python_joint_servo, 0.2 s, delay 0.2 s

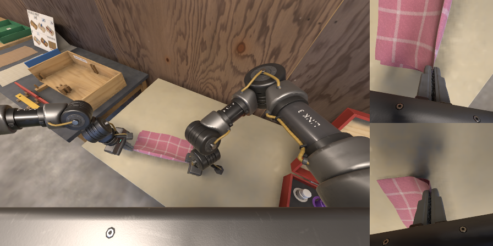R joints 83 0 -118 125 -70 -37 136, 344 -33 62, 22 15 -96, -95 24 -17, 3. L joints 78 53 -107 120 -53 -19 44, 420 268 60, 11 -24 -96, -95 24 -17, 3. Torso joints 794. Base. Head 0 54. Camera 123 0 680, 59 0 -81, 0 -100 0
right.servo_j([1.449, 0.000, -2.064, 2.188, -1.214, -0.648, 2.376])
right.gripper.move(0.003)
left.servo_j([1.358, 0.924, -1.870, 2.091, -0.932, -0.324, 0.766])
left.gripper.move(0.003)
torso.move(0.794)
base.move(0.000, 0.000, 0.000)
head.move(-0.001, 0.943)

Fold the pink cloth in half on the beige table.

right.servo_j([1.376, -0.108, -2.157, 2.174, -1.241, -0.757, 2.504])
right.gripper.move(0.005)
left.servo_j([1.252, 0.979, -1.892, 2.132, -0.825, -0.438, 0.674])
left.gripper.move(0.006)
